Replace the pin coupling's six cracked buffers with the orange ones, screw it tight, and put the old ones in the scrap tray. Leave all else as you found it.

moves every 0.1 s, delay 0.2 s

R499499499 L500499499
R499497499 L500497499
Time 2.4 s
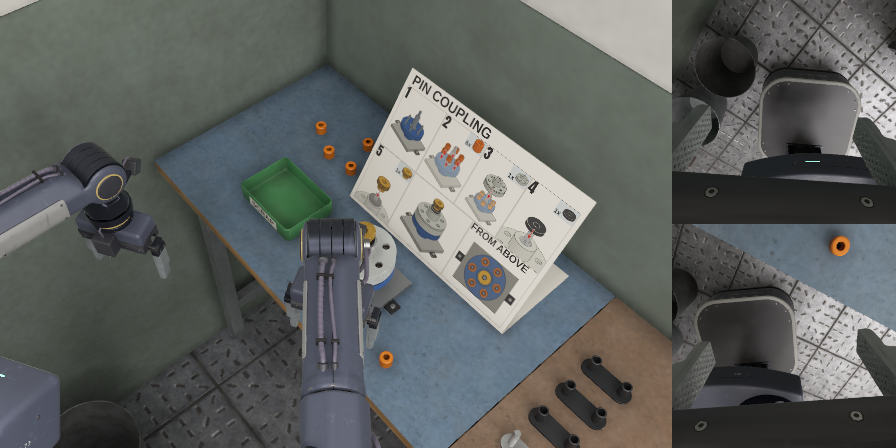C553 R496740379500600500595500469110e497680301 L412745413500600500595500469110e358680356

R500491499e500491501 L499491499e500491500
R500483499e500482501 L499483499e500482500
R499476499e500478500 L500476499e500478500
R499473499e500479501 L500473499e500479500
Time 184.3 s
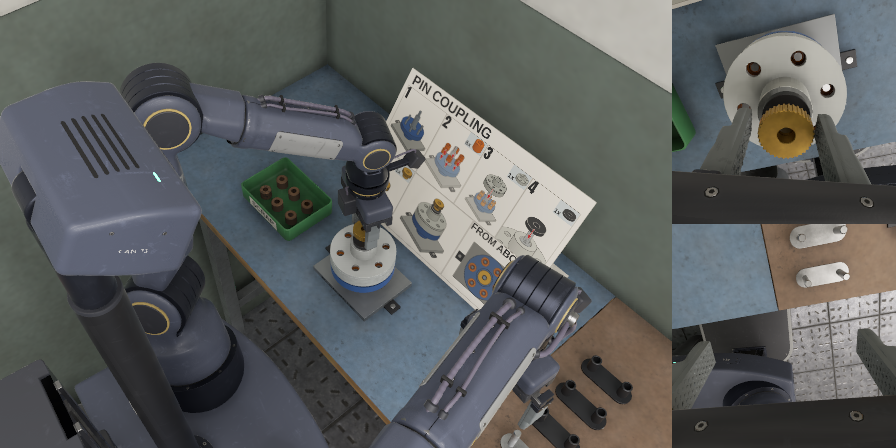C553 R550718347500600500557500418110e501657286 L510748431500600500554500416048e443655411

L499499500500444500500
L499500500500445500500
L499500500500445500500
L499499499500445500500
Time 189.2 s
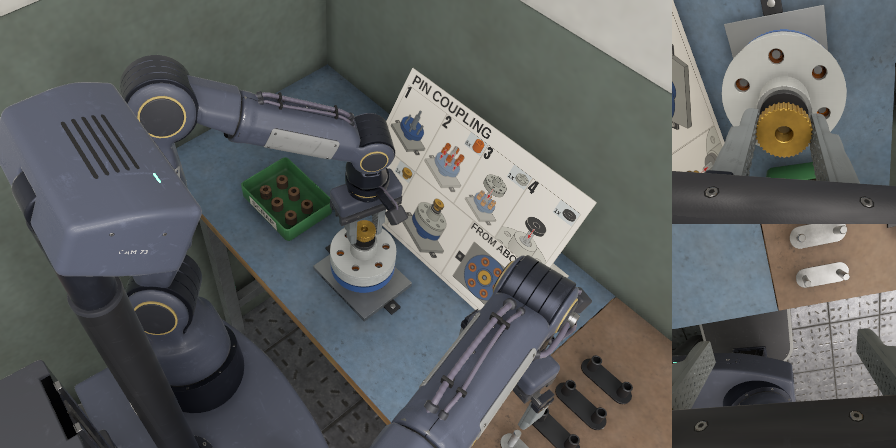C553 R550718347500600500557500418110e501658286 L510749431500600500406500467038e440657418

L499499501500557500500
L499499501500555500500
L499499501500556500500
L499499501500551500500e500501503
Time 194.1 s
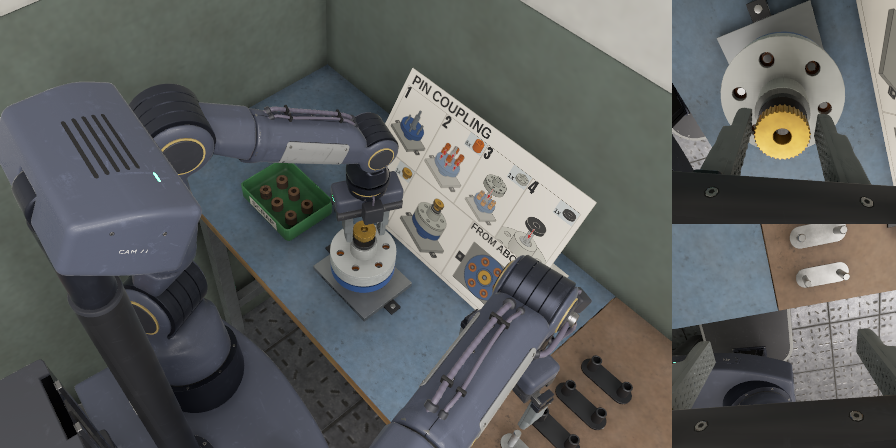C553 R550718347500600500557500418110e501658286 L510749431500600500593500536048e447655401

L498500500500445500500e513503475
L499499500501445500500
L500499499501445500500
L499499500500450500500
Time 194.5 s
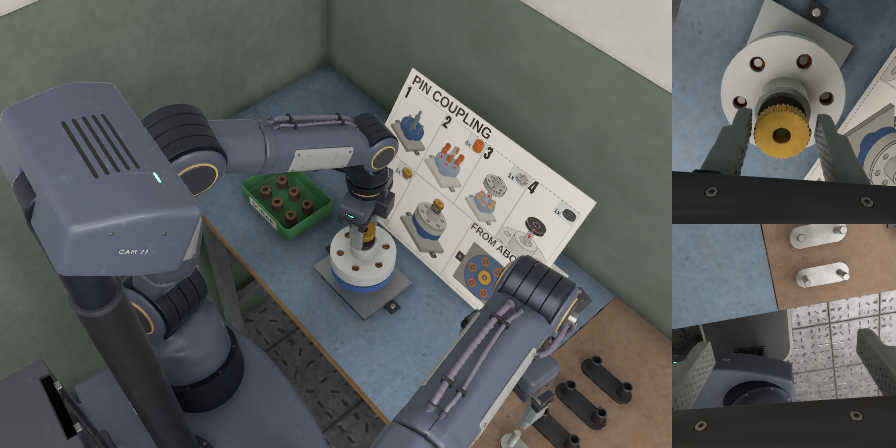C553 R550718347500600500557500418110e501658286 L510749431500600499538501592048e451655393

L499500500500457500500
L499500500500473500500e512507483
L499499500500490500500
hold
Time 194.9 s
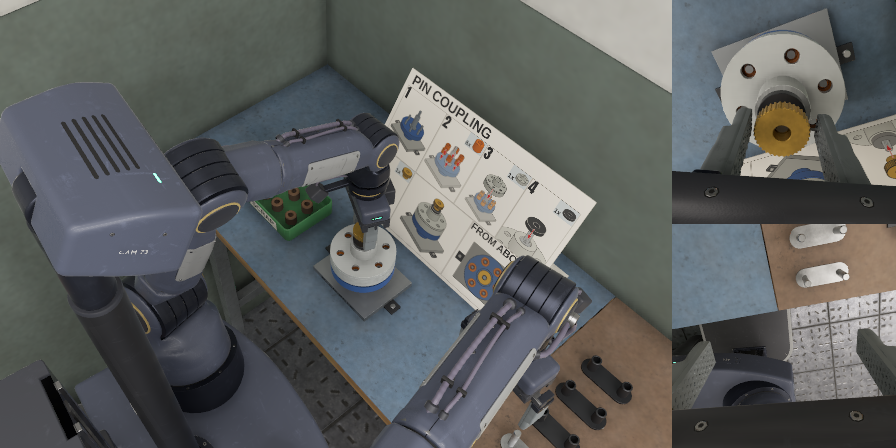C553 R550718347500600500557500418110e501658286 L510749431500600500466500594048e458658382

L499500500500500500477
hold
hold
hold
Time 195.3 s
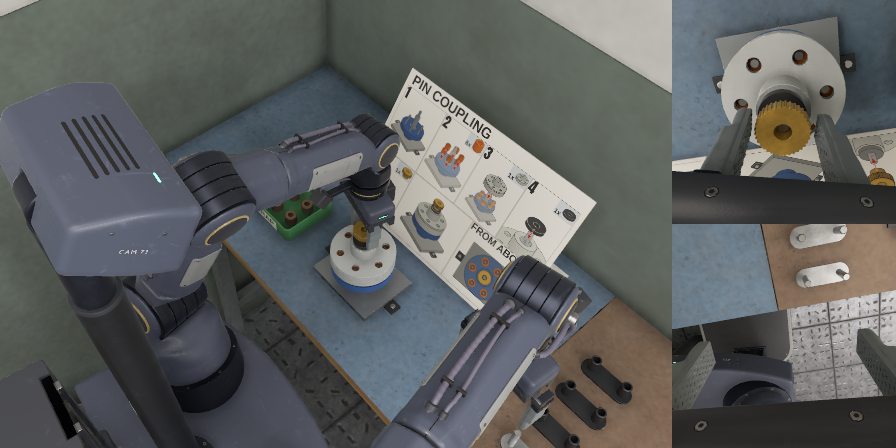C553 R550718347500600500557500418110e501658286 L510749431500600500457500590048e459659380

hold
hold
L498499501500502499500
L498499501500516500500
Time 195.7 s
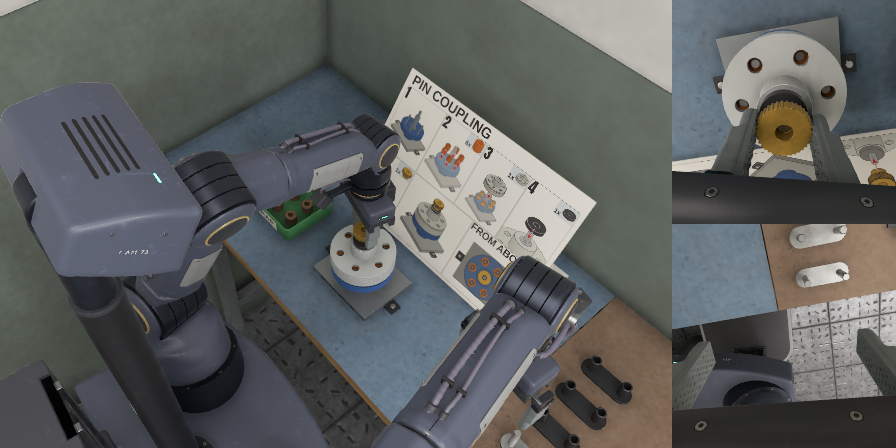C553 R550718347500600500557500418110e501658286 L510749431500600500457500590038e459659380

L498500501500533500500
L498500501500545500500
L498500501500552500500
L498500501500555500500
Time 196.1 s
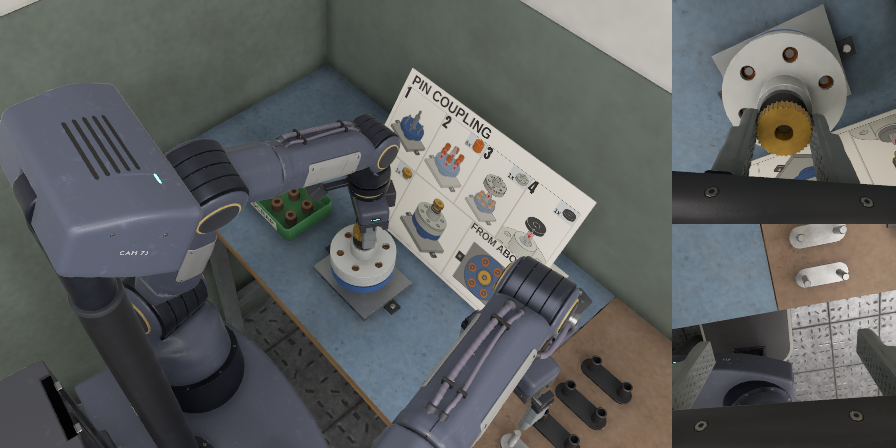C553 R550718347500600500557500418110e501658286 L510749431500600500498500600038e456657386

L498500501500556500500
L498500501500556500500
L498500502500556500500
L498500502500556500500
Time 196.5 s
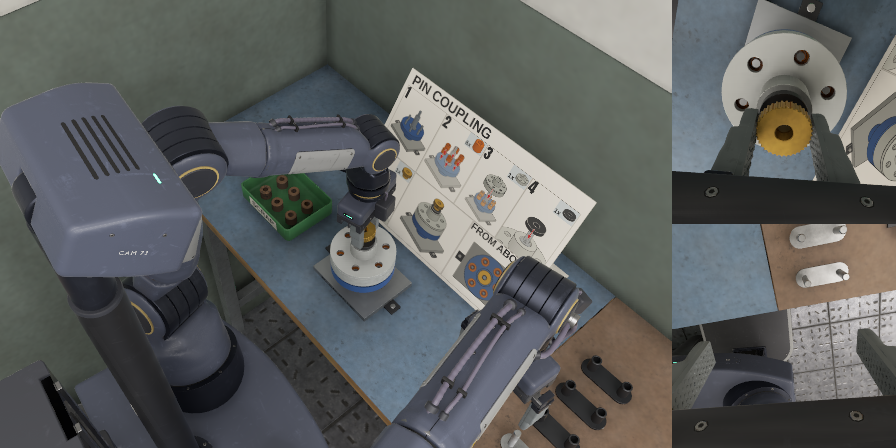C553 R550718347500600500557500418110e501658286 L510749431500600500563500577038e451655394

L499500502500556500500
L499500502500556500500
L499500502500556500500
L499500502500556500500
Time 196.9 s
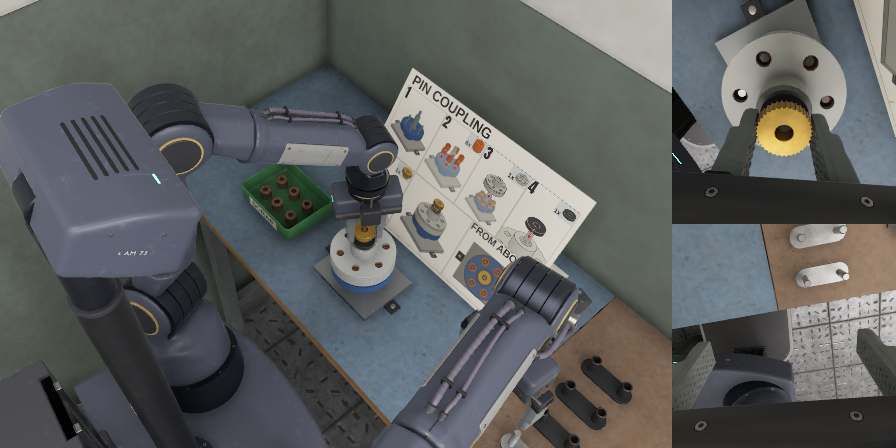C553 R550718347500600500557500418110e501658286 L510749430500600500600500506038e446654403

L499500502500556500500e497501511
L500500502500557500500
L500500502500557500500
L500500502500556500500
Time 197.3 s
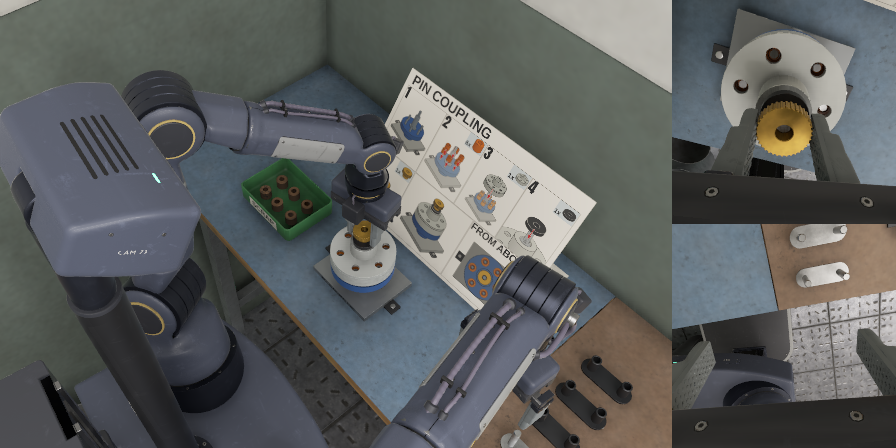C553 R550718347500600500557500418110e501658286 L510749431500600500572500431038e443655409

L500500502500555500500
L500500501500555499500
L500500501500556499500
L500499501500556499500
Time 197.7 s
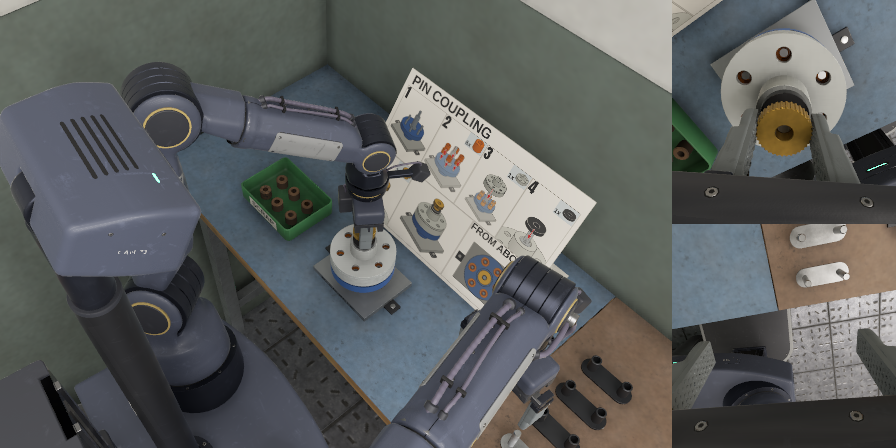C553 R550718347500600500557500418110e501657286 L510749431499600500498500400038e442655414

L500499501500556500500
L500499500500557500500e499501505
L500499500500557500500
L500499500500555500500
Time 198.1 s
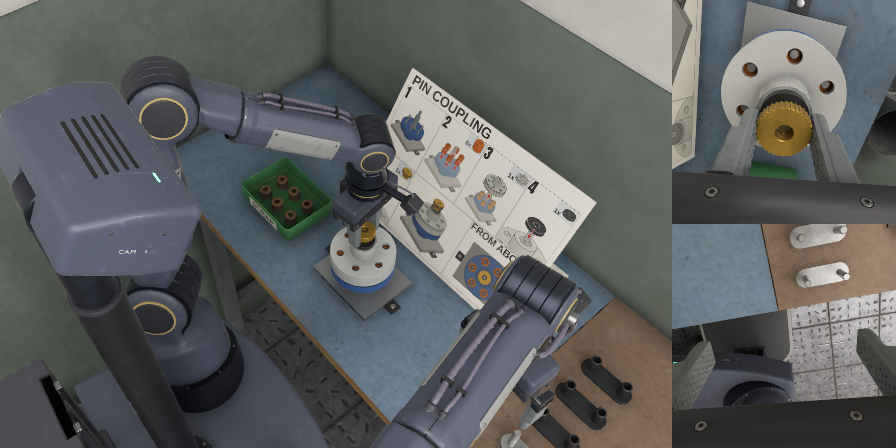C553 R550718347500600500557500418110e501657286 L510749431500600500425500434038e441656417

L500499500500556500500
L499499500500556500500
L499499500499555500500
L499499500499555500500
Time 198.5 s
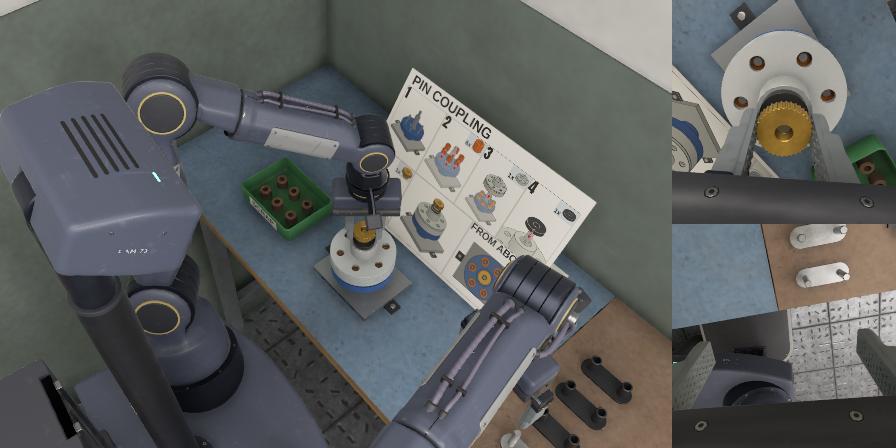C553 R550718347500600500557500418110e501657286 L510749431500600500401500510038e440657420

L499499500500554500500
L499499500500551499500
L499499500500544499500e499501502
L498499500500527500500
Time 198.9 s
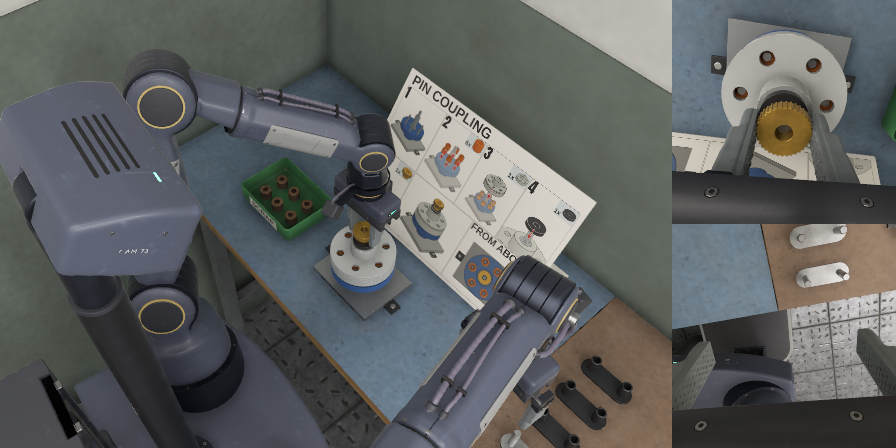C553 R550718347500600500557500418110e501657286 L510749431500600500439500579038e439658423

hold
hold
hold
L498499501500500500510
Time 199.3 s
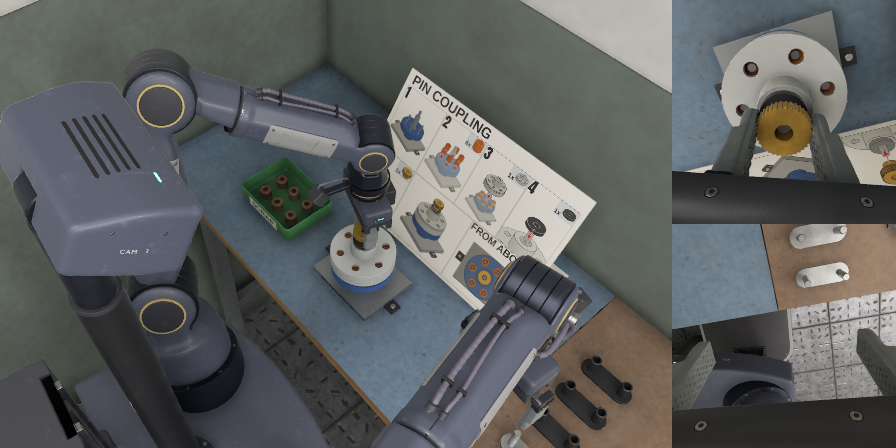C553 R550718347500600500557500418110e501657286 L510749431500600500468500595038e439658424

hold
hold
hold
L499500499500492500500
L500500499500476500500
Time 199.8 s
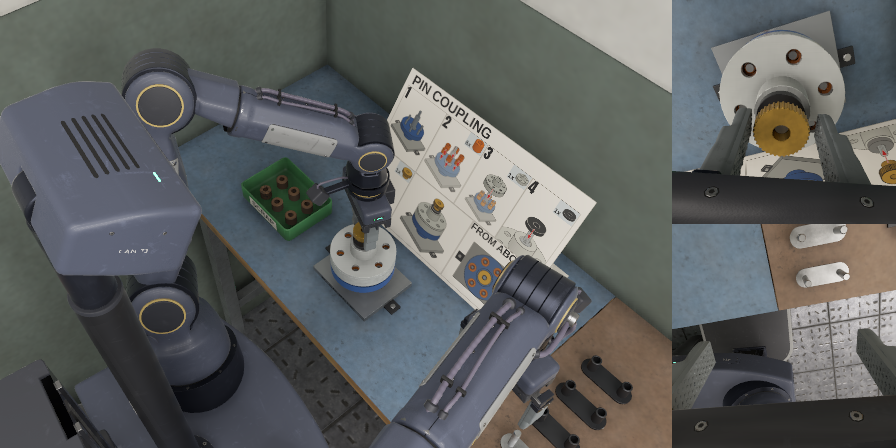C553 R550718347500600500557500418110e501657286 L510749431500600500468500595048e439658424

L499500499500460500500
L499499499500451499500
L499499499500447500500
L499499500500445500500
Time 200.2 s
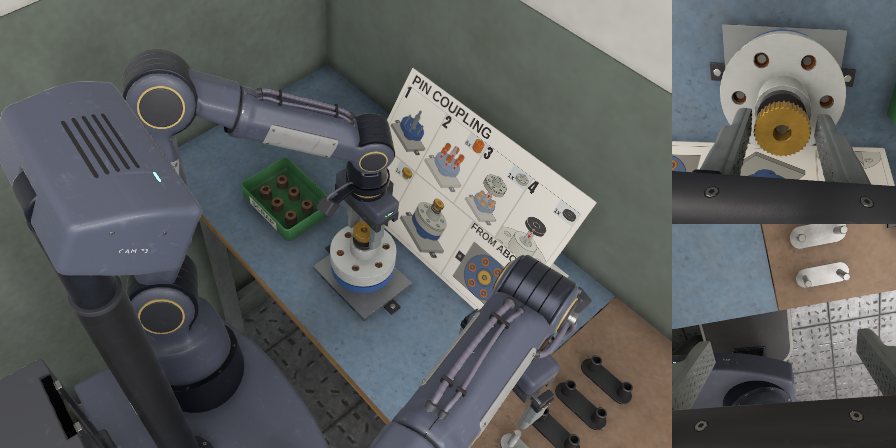C553 R550718347500600500557500418110e501657286 L510749431500600500432500573048e439658423

L499500500500444500500
L499500499500444500500
L499499499500444500500e504498490
L499499500500444500500
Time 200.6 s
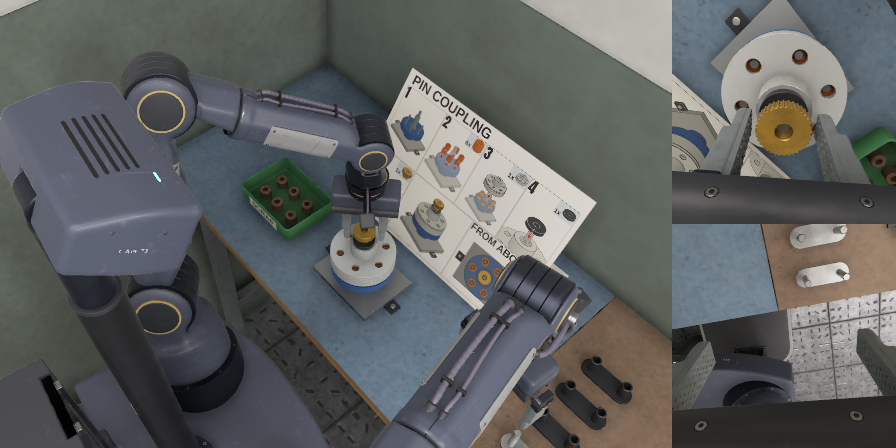C553 R550718347500600500557500418110e501657286 L510749431500600500400500501048e440657421

L499499500500445500500
L499500500500444500500
L500500499500444500500
L499499499500444500500
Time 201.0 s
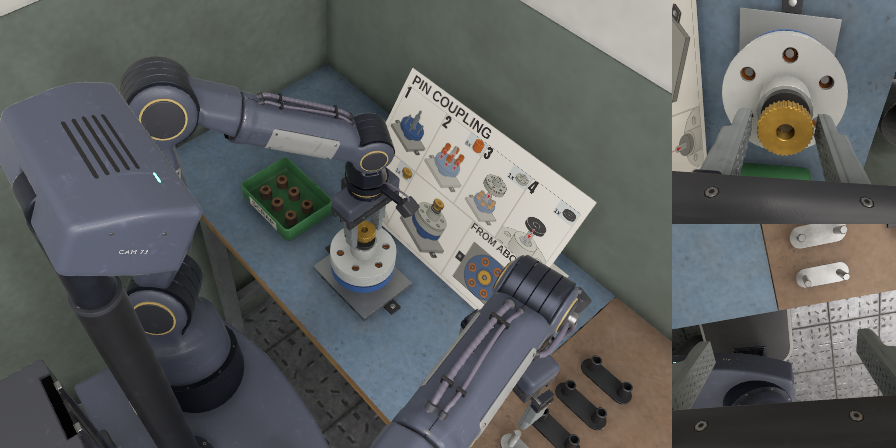C553 R550718347500600500557500418110e501658286 L510749431500600500439500420048e441656417

L499499500500445500500
L499500500500446500500
L499500500500445500500e506498488
L499499499500444500500
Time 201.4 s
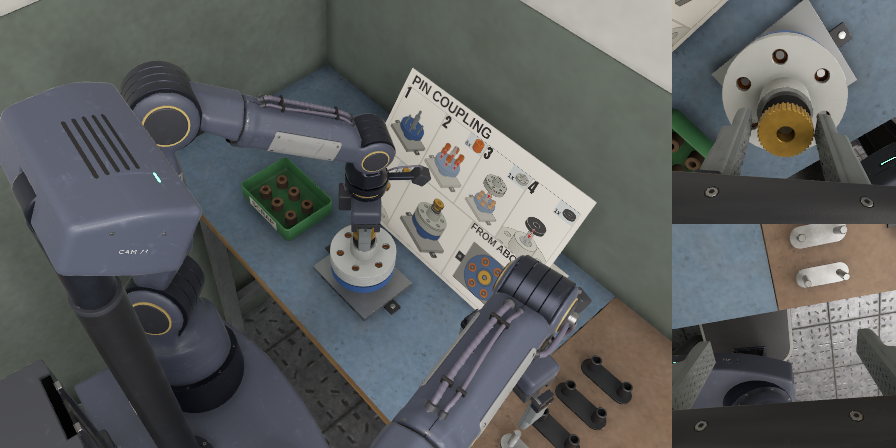C553 R550718347500600500557500418110e501658286 L510749431500600500517500401048e442656413

L499499499500444500500
L499499500500445500500
L499499500500445500500
L499500500500444500500
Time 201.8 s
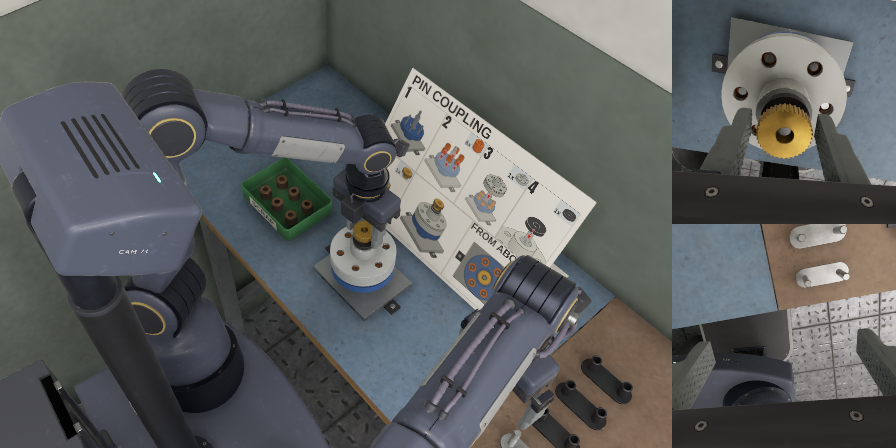C553 R550718347500600500557500418110e501657286 L510749431500600500578500438048e444655409

L499500500500445500500e508500484
L499499500500445500500
L499499499500445500500
L499500499500445500500
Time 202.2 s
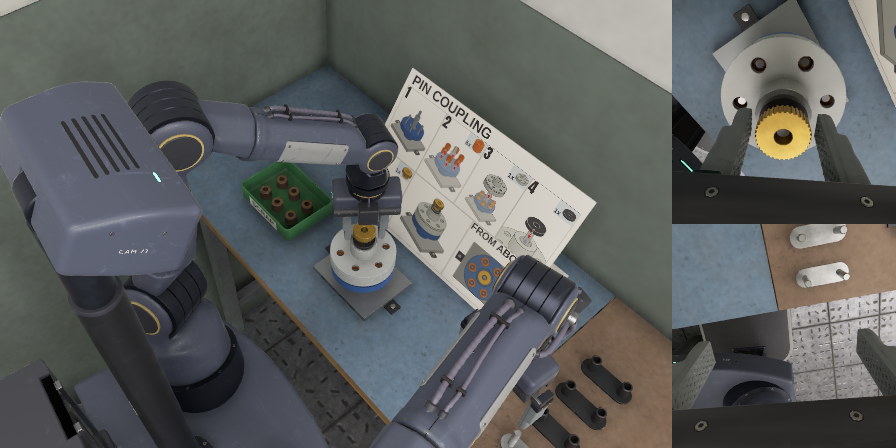C553 R550718347500600500557500418110e501658286 L510749431500600500599500516048e446655404

L499500500500444500500
L499499500500446500500e512503476
L499499500501444500500
L499500499501444500500
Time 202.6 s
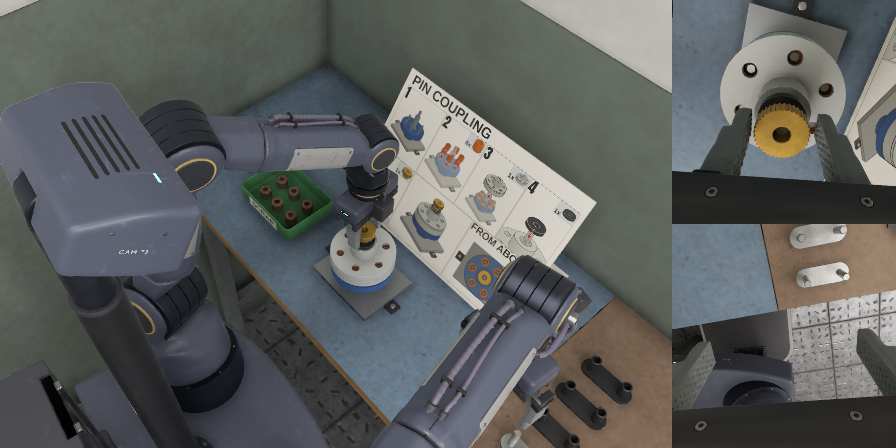C553 R550718347500600500557500418110e501658286 L510749431500600500547501588048e451655393

L499500500500447499500
L498500500500454499500
L498499500500464500500e516509478
L499499500500482500500
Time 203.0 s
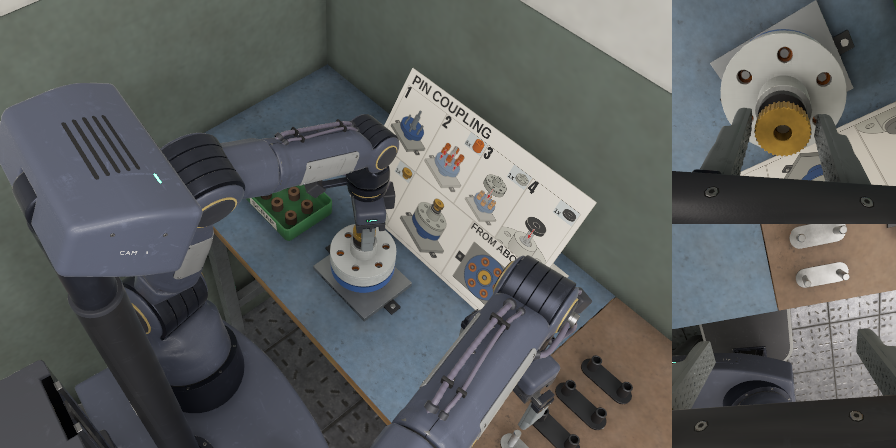C553 R550718347500600500557500418110e501658286 L510749431500600500480500598048e456657385

hold
L499500500500500500500
L499500500500500500477
hold
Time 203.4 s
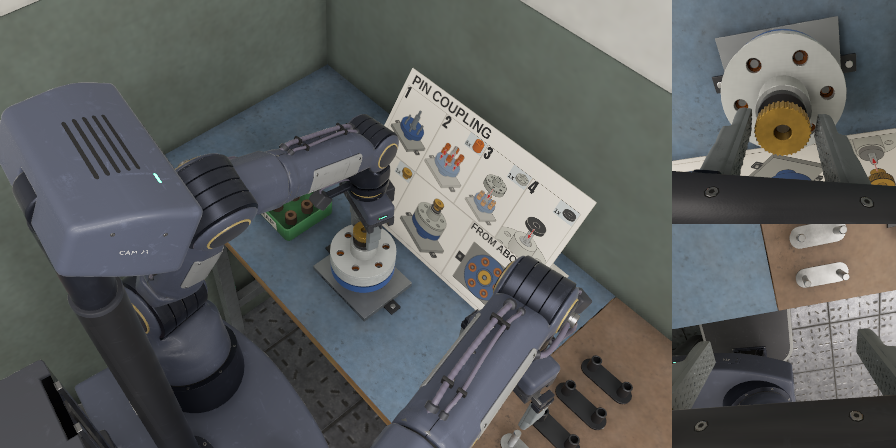C553 R550718347500600500557500418110e501658286 L510749431500600500457500590048e460660379

hold
hold
hold
hold
hold
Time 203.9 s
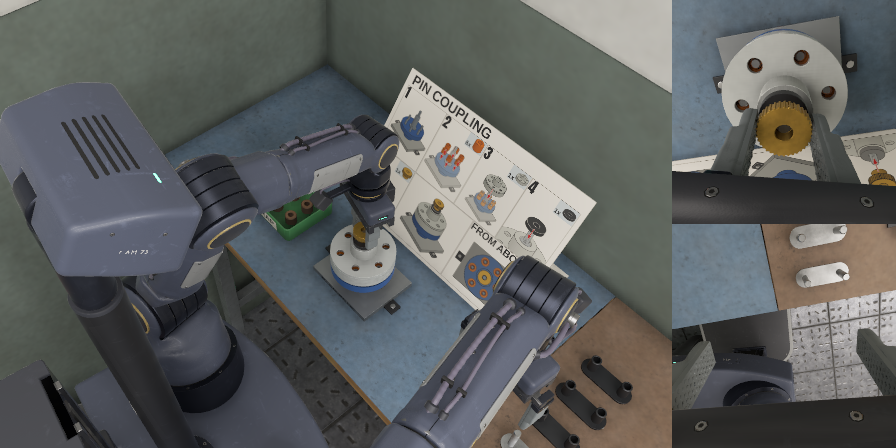C553 R550718347500600500557500418110e501658286 L510749431500600500457500590039e460660379

hold
L498499501500508500500
L498499501500524500500
L498499501500539500500
L498500501500549500500
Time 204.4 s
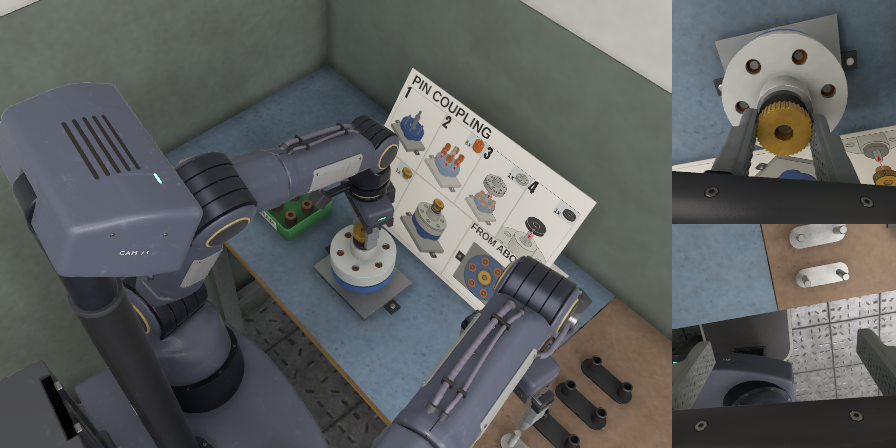C553 R550718347500600500557500418110e501658286 L510749431500600500472500596039e459659381

L498500501500554500500
L498500501500555500500
L498500501500556500500
L498500502500557500500
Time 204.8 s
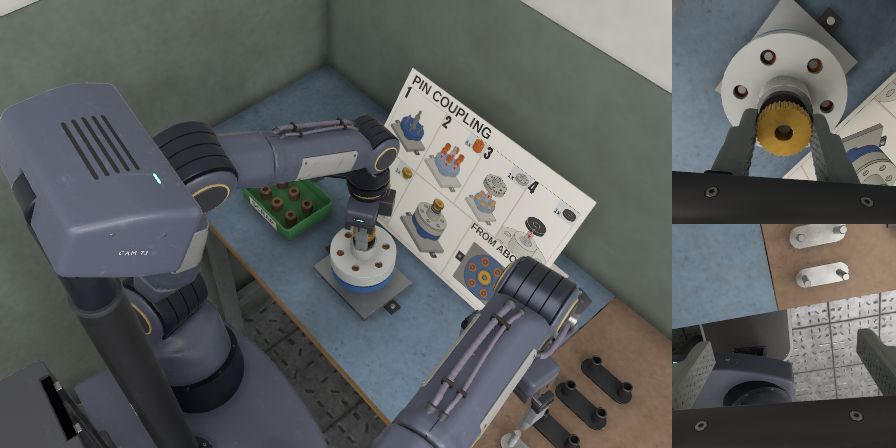C553 R550718347500600500557500418110e501658286 L510749431500600500544500590039e452656391

L498499502500556500500
L498499502500556500500
L499499502500555500500
L499499502500555500500
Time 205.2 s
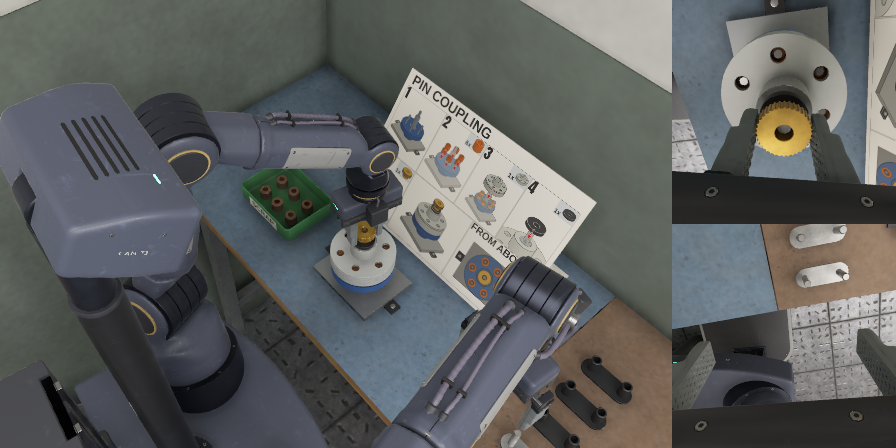C553 R550718347500600500557500418110e501658286 L510749430500600500593500537039e448655399

L499499502500556500500
L499499502500554500500
L499499502500556500500e497501511
L500499502500555500500
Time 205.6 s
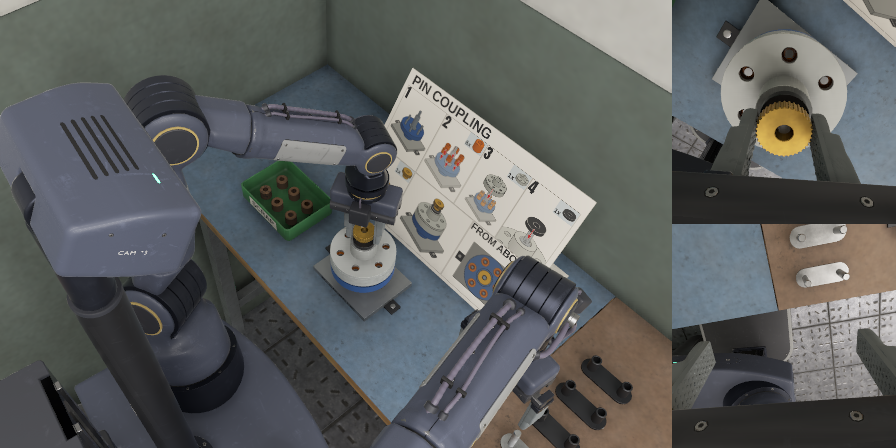C553 R550718347500600500557500418110e501658286 L510749431500600500591500458039e445655406

L500499502500556500500
L500499502500556500500
L500499502500556499500
L500499501500555499500
